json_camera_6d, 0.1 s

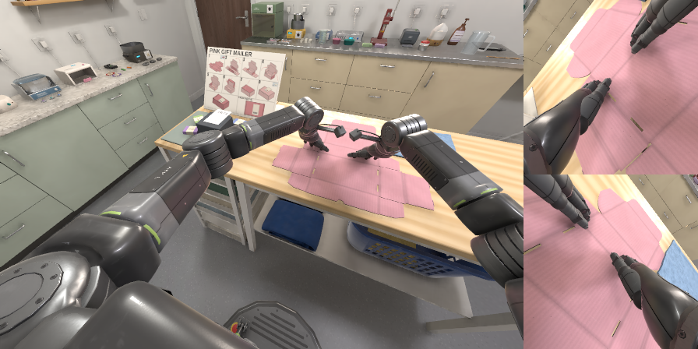R 356 0 649, -2 84 53, 21 -52 83, 32, tips 56 104 74, 27 143 97, 1 158 96, -18 145 98, -40 123 85. L 179 -54 705, -13 81 57, -58 40 -71, 32, tips 56 -104 74, 27 -143 96, 8 -158 95, -18 -145 97, -40 -123 85. Base. Head 24 44. Camera 1353, -3 -68 -74
{"right": {"position": [0.356, 0.000, 0.649], "rotation": [-0.977, -0.131, 0.170, 0.214, -0.519, 0.828], "gripper": 0.032, "thumb": [0.056, 0.104, 0.074], "index": [0.027, 0.143, 0.097], "middle": [0.001, 0.158, 0.096], "ring": [-0.018, 0.145, 0.098], "little": [-0.040, 0.123, 0.085]}, "left": {"position": [0.179, -0.054, 0.705], "rotation": [0.805, 0.421, -0.419, -0.579, 0.402, -0.709], "gripper": 0.032, "thumb": [0.056, -0.104, 0.074], "index": [0.027, -0.143, 0.096], "middle": [0.008, -0.158, 0.095], "ring": [-0.018, -0.145, 0.097], "little": [-0.040, -0.123, 0.085]}, "base": [0.000, 0.000, 0.000], "head": [0.420, 0.769]}

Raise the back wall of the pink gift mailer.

{"right": {"position": [0.324, 0.026, 0.630], "rotation": [-0.979, -0.129, 0.160, 0.203, -0.501, 0.841], "gripper": 0.029, "thumb": [0.055, 0.104, 0.074], "index": [0.027, 0.143, 0.096], "middle": [0.007, 0.152, 0.103], "ring": [-0.018, 0.145, 0.098], "little": [-0.040, 0.123, 0.085]}, "left": {"position": [0.147, -0.028, 0.686], "rotation": [0.810, 0.415, -0.414, -0.568, 0.383, -0.728], "gripper": 0.029, "thumb": [0.056, -0.104, 0.075], "index": [0.026, -0.143, 0.096], "middle": [0.003, -0.153, 0.103], "ring": [-0.018, -0.145, 0.097], "little": [-0.040, -0.123, 0.085]}, "base": [0.000, 0.000, 0.000], "head": [0.420, 0.769]}
